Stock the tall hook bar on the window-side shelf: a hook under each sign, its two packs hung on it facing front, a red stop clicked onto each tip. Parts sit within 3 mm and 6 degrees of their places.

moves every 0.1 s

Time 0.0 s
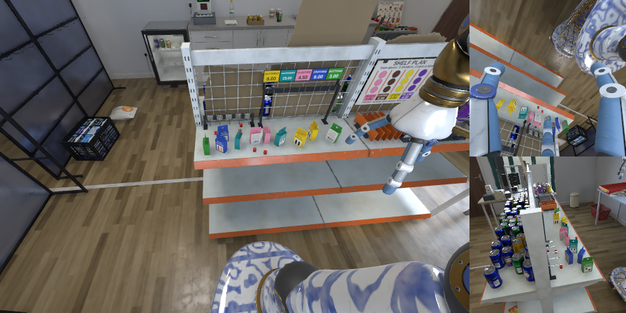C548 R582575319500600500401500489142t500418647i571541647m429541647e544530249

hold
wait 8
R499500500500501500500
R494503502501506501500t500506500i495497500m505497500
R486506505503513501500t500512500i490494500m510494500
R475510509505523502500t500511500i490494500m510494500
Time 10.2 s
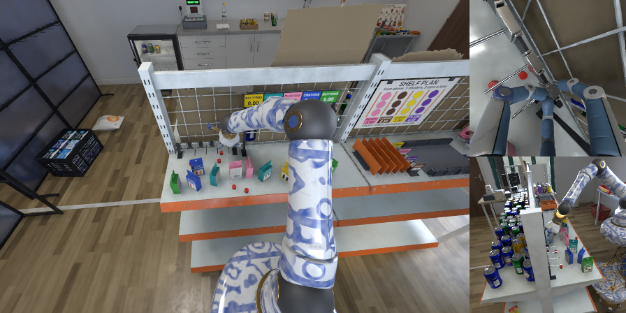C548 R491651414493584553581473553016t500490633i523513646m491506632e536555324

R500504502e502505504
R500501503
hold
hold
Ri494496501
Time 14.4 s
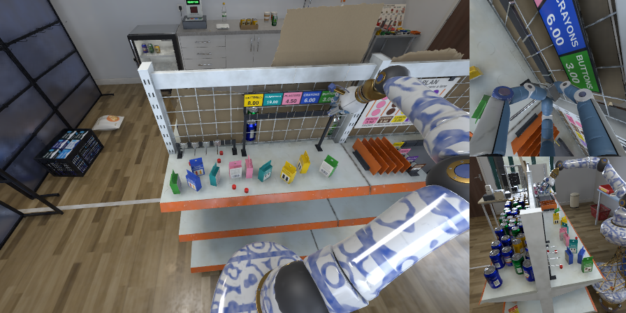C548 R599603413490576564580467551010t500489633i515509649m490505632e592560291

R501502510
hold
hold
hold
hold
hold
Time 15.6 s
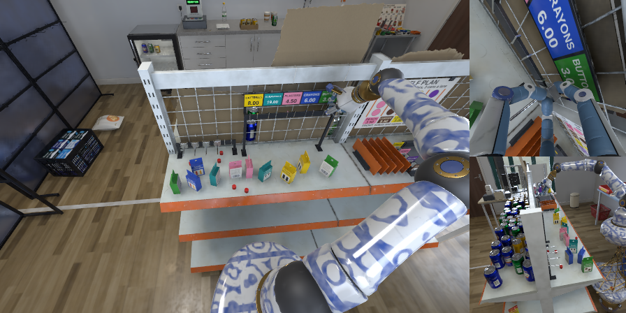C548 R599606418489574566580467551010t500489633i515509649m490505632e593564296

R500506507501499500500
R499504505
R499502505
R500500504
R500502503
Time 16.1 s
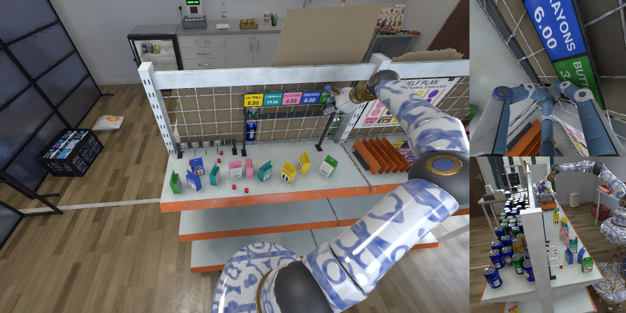C548 R598607421488574566579467551009t500489632i515509649m491504631e593566299

R500504502
R500506502
R499506502
R499504502
hold
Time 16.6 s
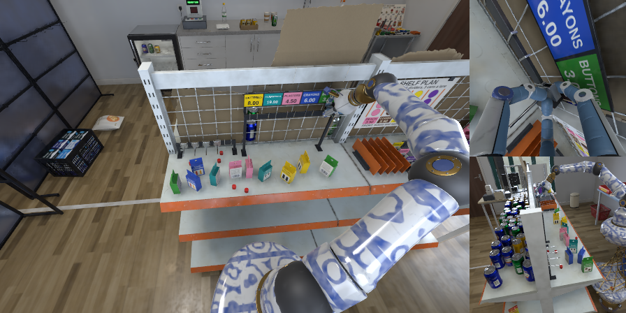C548 R598609421488574566579466551009t500490632i515509649m491504631e593566299

hold
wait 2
R499503502502500500500
R499506502503500501500
R500510502504500501500
R500512502505500500500e510507492
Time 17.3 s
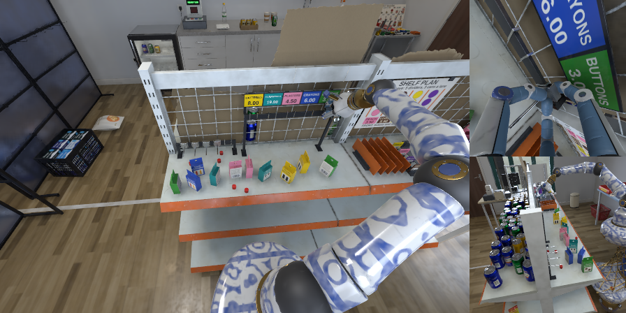C548 R598612421488571570579465549009t500490632i515509649m491504631e595567297

R499511502505500500500e509507493
R499507502504500501500e505504496
R499504502
hold
hold
Ri508504500
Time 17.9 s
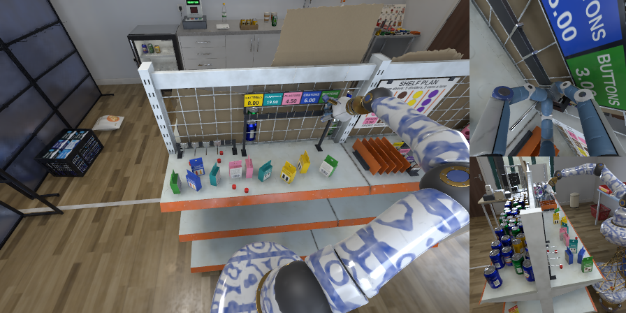C548 R598614421488567573580463548009t500490631i515509649m491504631e598568295

Ri507504499
hold
Ri504502500
Ri500500501
hold
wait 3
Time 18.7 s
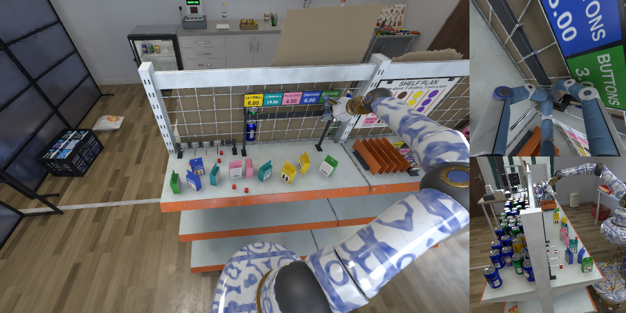C548 R598614421488567573580463548013t500490632i521513650m491504631e598568295

R500499502502500500500
R500495501503500500500
R500491496503500500500
R500488490503500500500i499500500
R501490483i500500499
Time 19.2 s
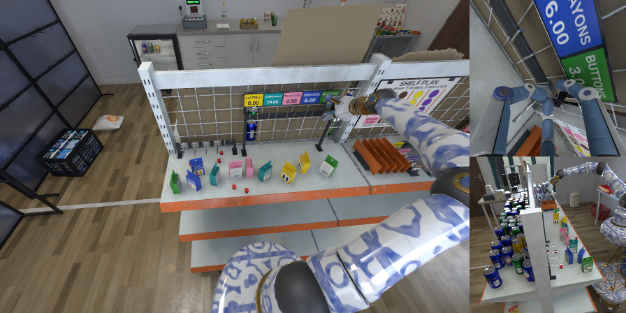C548 R599610418488563576580460546014t500490633i520513649m491506632e598567290

R501494481i501500498
R493498487i502501498
R481501493498500500500
R464504493496500500500i502501499
R449505491496500500500e477473499
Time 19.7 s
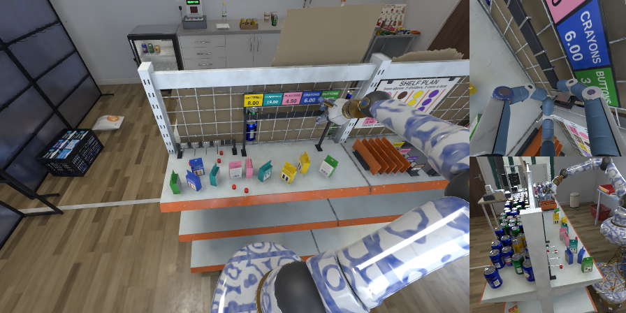C548 R587611411488566574580462547015t500490633i522513647m491506632e594559284

R441505489496500500500e470470501
R439506489495500499500e464469503
R439506489495501499500e460471505
R439506489495501500500
R439506489495500500500
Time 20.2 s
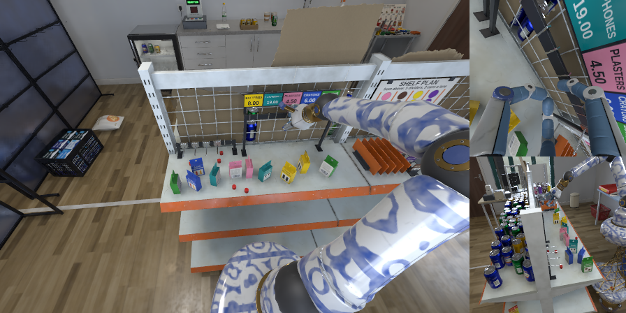C548 R553614405490572569580465549015t500490633i523514647m491506632e574543286

R439506489495500500500
R439506489495500500500
R439506488495500499500
R439506489495500499500e466493508
R440508492495501500500e472498512
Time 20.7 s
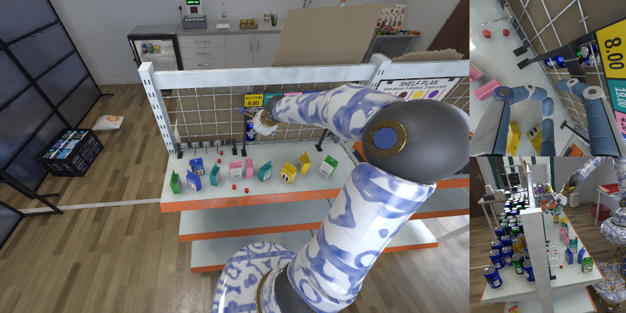C548 R519618399491578562580469551015t500490633i523514647m491506632e551535290

R443514498496501500500e477504522
R444520505496500499500
R447526512496500500500
R449530516497500500500
R452531517497500500500
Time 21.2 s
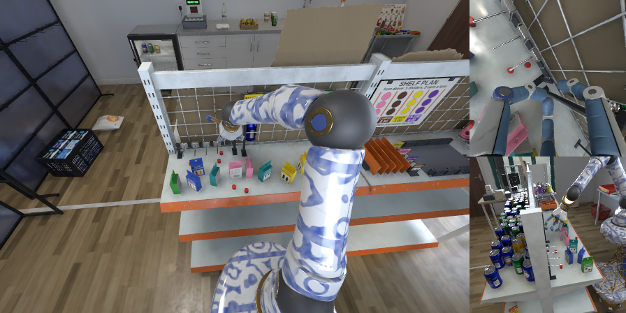C548 R490632404492583556580472553015t500490633i523513647m491506632e538541307

R456530517498500500500
R469528516499500500500e482525531
R482524514499500500500
R493517510
R498510506
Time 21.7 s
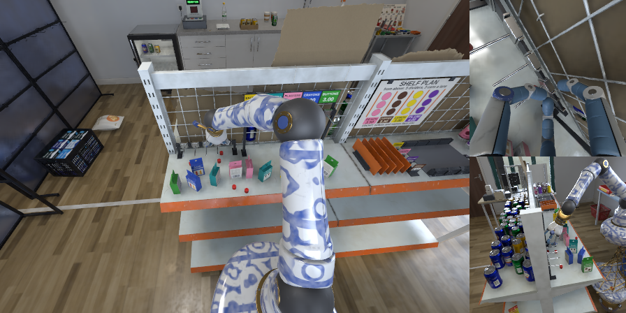C548 R478645411493584553580473553015t500490633i523513647m491506632e530553323

R500504503
hold
hold
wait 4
R501499500
hold
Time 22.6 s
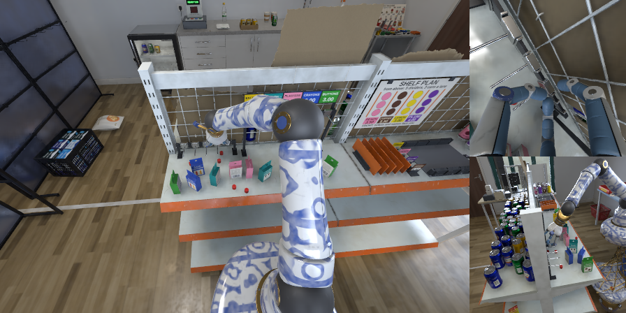C548 R478645411493584554580473553015t500490633i523513647m491506632e530554323

hold
hold
R500504502
R500508503
R499510502
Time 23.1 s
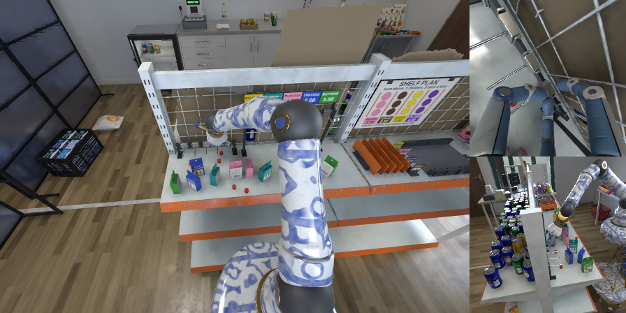C548 R478648412493584554580473553015t500490633i523513647m491506632e529555324

R499511501
R500510502
R500508502
R500504502
R500502503500501500500
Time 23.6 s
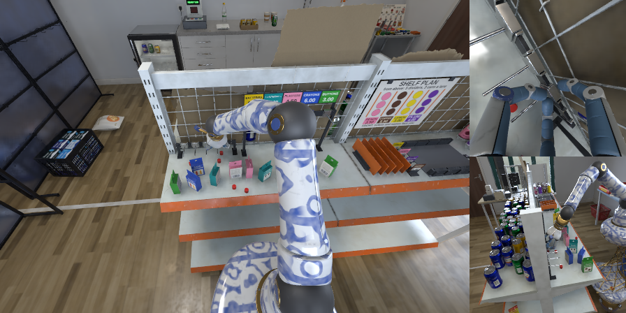C548 R478652413493584554580473553015t500490632i523513647m491505632e528557326

hold
hold
Ri494496501
hold
Ri494496501
Ri492495499
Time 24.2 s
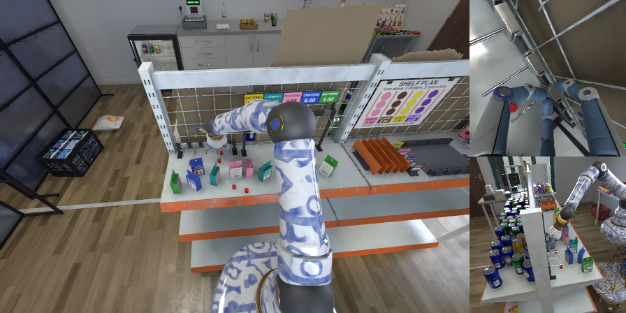C548 R478652413493584554581473553011t500490632i518510648m491505632e528557327

Ri492496499
Ri491495497
hold
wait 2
R500494503
R500487503
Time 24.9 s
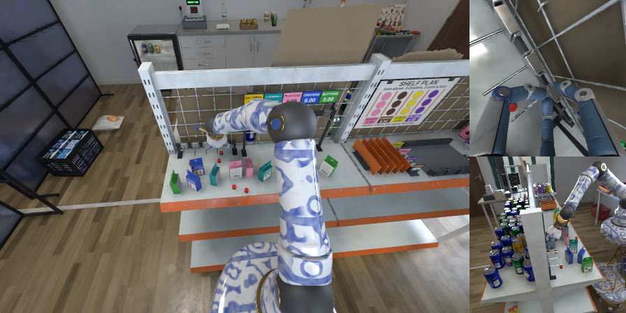C548 R478650413493584553581473553010t500489633i515508649m491504632e528557326

R500480503500500500500
R500476503
R500479502e507496496
R501483500
R508488497
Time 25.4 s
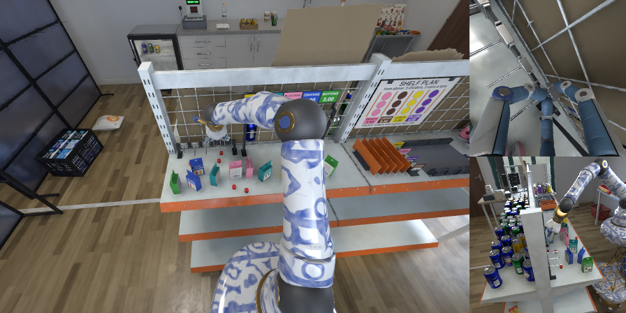C548 R478640413493584554581473553010t500489633i515509649m490504632e531554323

R516491492501500500500
R529489485
R541485480501500500500
R548483478502500500500
R551483479e526478464
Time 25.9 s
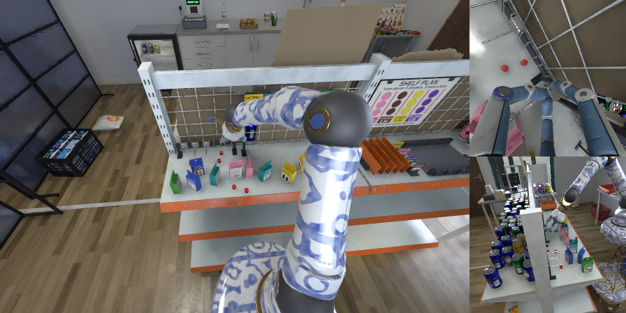C548 R498633404493582557581471552010t500489633i515509649m490504632e539543310

R553482487501499500500e528485469
R555481496501499500500e528491474
R555481502501500500500e529496480
R556480506502500500500e531500484
R556480507
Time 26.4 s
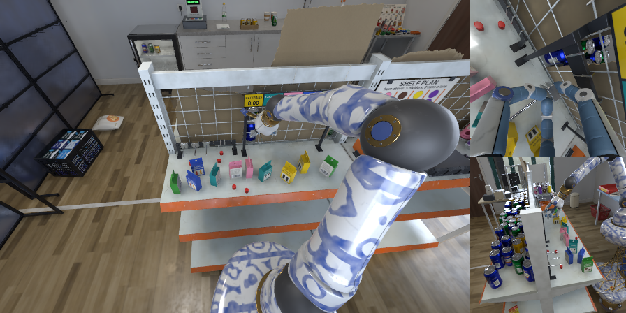C548 R528622403492580559580470552010t500489633i515509649m490504632e555538296

R556480507502500500500
R555480508502500500500
R555480507502500500500e535512490
R556480507502499500500e535514491
R556481508502499500500e531515493
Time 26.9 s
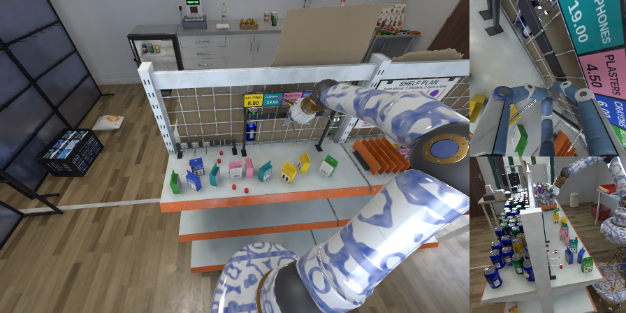C548 R559610408491578562580468551010t500489633i515509649m490504632e573544290

R552482509503500500500e527516496
R547484509e524517499
R536489512502500500500e517515506
R522496515
R509501513
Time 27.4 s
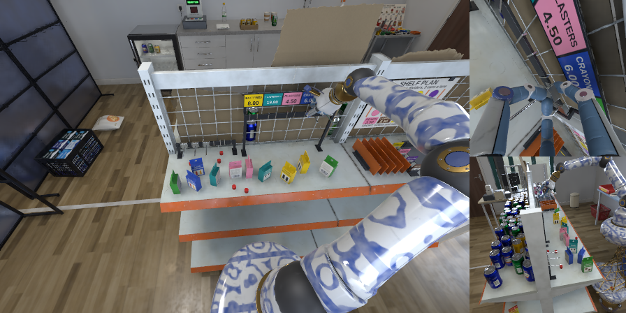C548 R579605414491576564580467551010t500489633i515509649m490504632e584552291

R501501509
R500501505
hold
hold
hold
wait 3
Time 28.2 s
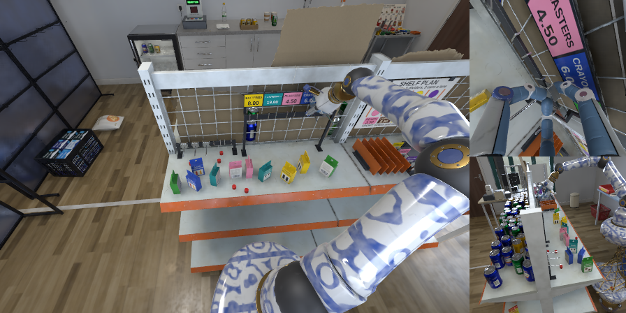C548 R579605416491576565580466550010t500489633i515509649m490504632e584553294

R499501502501499501500
R498503504503498501500
R498504505
R499504504
R499503504
